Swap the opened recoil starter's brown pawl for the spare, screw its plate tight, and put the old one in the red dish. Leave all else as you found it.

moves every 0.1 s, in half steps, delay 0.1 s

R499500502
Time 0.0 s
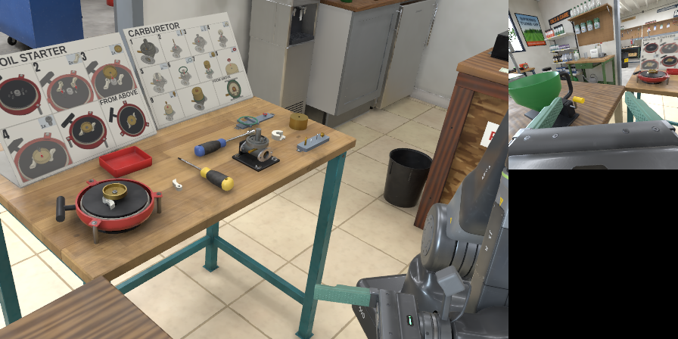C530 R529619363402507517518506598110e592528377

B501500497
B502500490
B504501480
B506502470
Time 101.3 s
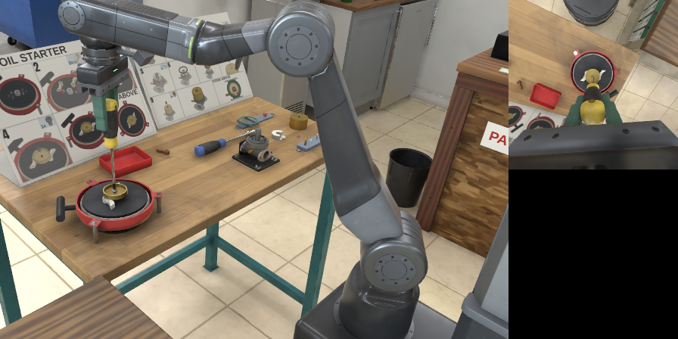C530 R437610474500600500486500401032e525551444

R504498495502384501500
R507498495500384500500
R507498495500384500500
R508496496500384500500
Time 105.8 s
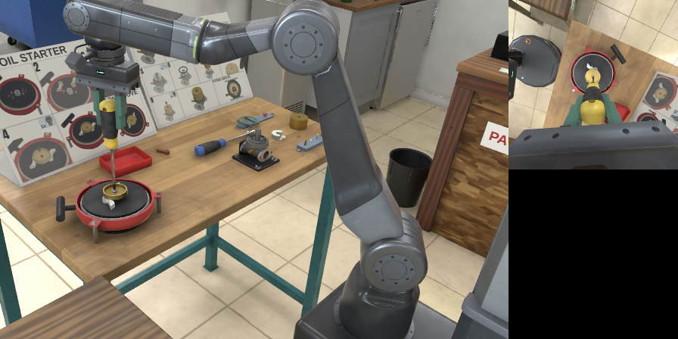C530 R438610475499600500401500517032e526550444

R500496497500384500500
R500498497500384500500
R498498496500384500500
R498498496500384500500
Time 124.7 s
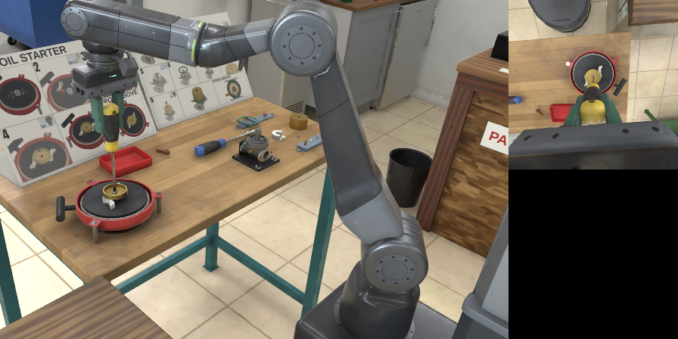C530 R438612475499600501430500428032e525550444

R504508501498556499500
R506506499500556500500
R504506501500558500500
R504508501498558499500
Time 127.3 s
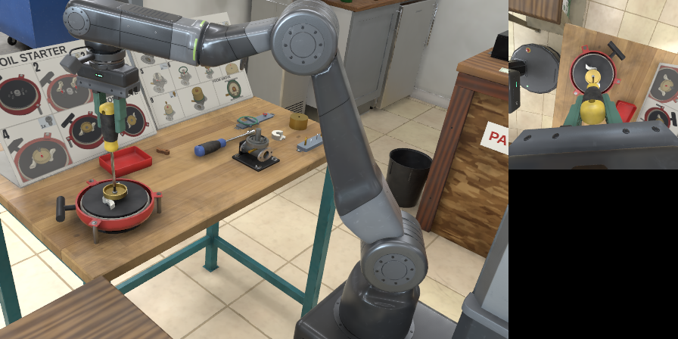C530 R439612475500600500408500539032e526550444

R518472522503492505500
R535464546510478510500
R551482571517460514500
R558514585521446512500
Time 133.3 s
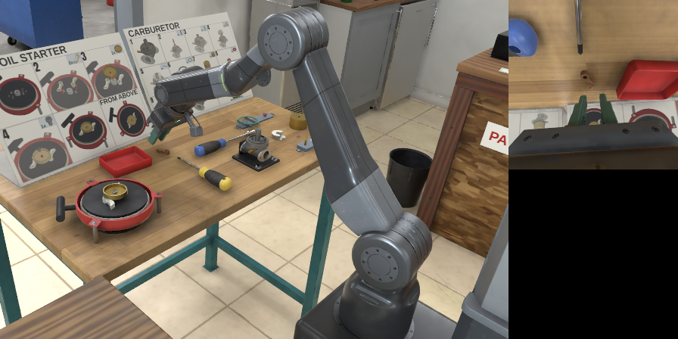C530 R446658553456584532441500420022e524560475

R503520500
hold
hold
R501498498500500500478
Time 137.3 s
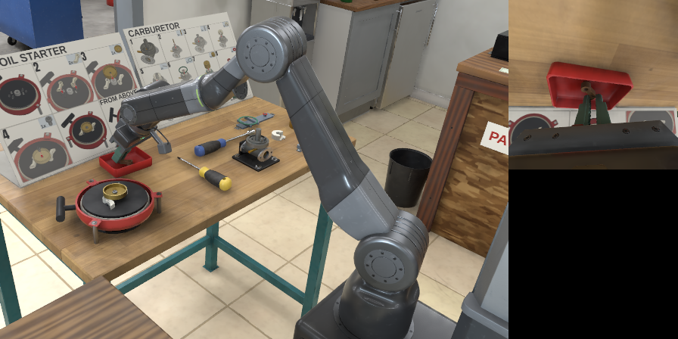C530 R425662532451584525454500411009e515563467

hold
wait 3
R503474500
R504450498500500500540
R508426496502500501540
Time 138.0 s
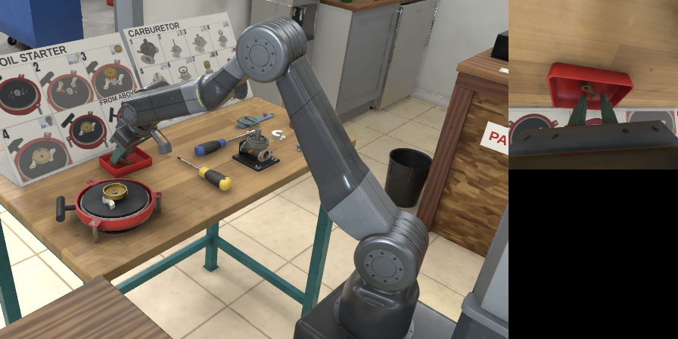C530 R425660532451584525454500411023e515563467

R513416493500500500540
R530416485500500500540
R546424478500500500540
R555430473500500500527
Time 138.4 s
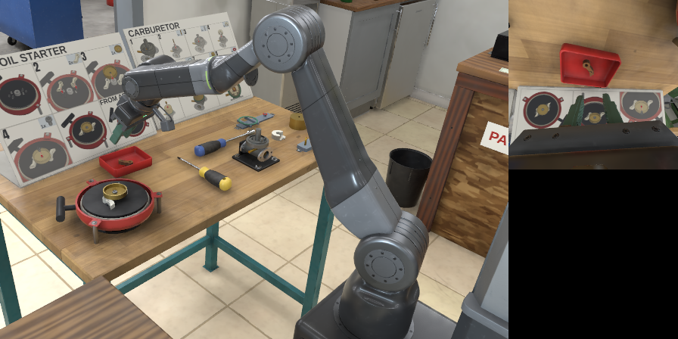C530 R428644530451584525454500411044e523556463

R554440471
R543454478
R531468484
R516484493
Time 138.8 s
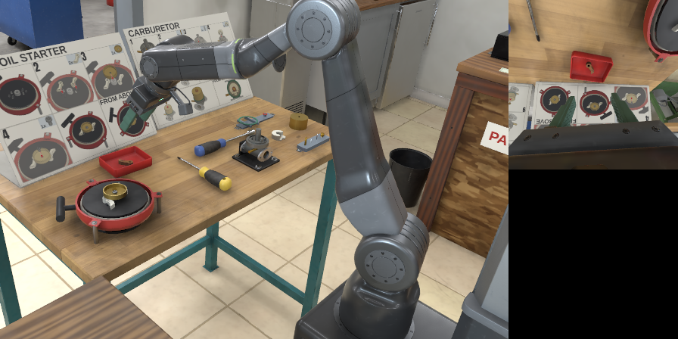C530 R439631524451583525454500411063e535548457

R508494496
hold
hold
hold
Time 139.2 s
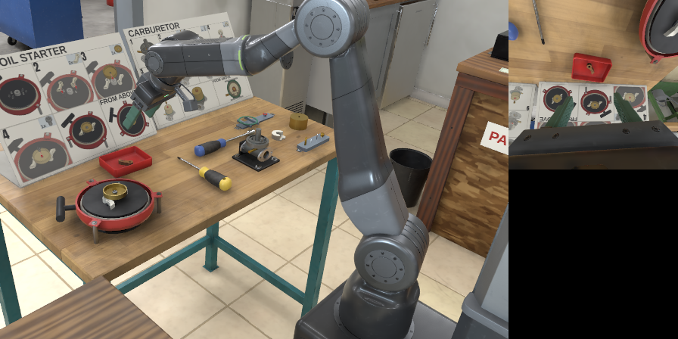C530 R441629524451584525454500411071e537546456

hold
hold
hold
hold
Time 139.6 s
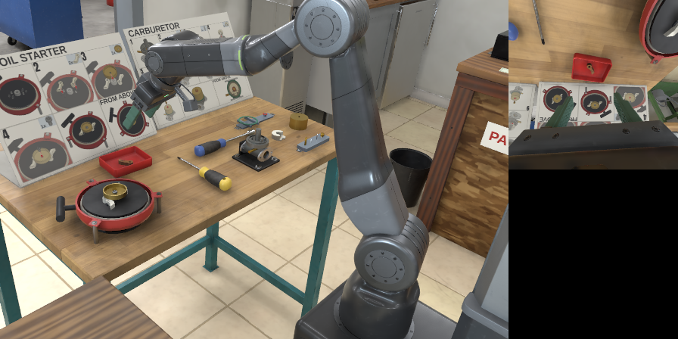C530 R441630524451584525454500411071e537546456

hold
hold
hold
hold
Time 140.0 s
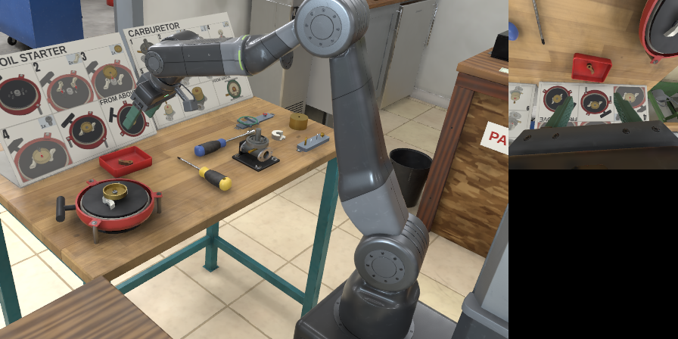C530 R441630524451584525454500411071e537546456

done
